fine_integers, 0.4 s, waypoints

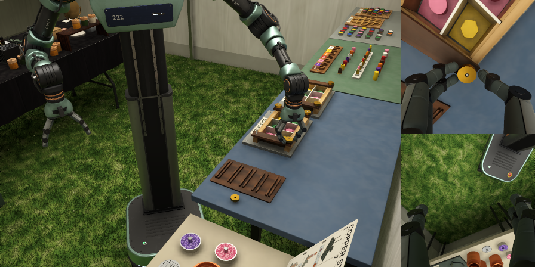R 269 -309 192, 0 0 -100, -38 92 0, 126, tips 0 -75 146, 12 74 147, -12 74 147. L 303 520 73, 0 0 -100, 12 99 0, 31, tips 0 25 145, 12 -24 146, -12 -23 146. Base. Camera 1405 -13 881, -83 13 -55, 18 98 -4
26937,-30885,19208,6118,-30794,-54,12610,0,-7490,14558,1151,7365,14673,-1151,7366,14673,30295,52005,7307,-1893,-31338,6,3087,0,2455,14529,1151,-2353,14616,-1152,-2331,14638,0,0,0

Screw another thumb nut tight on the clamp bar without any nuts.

26922,-30867,19221,6119,-30794,-66,12610,0,-7487,14559,1151,7360,14675,-1151,7360,14675,30122,51919,7294,12131,-28945,25,3128,0,2463,14564,1151,-2372,14610,-1152,-2431,14638,-11,15,-3
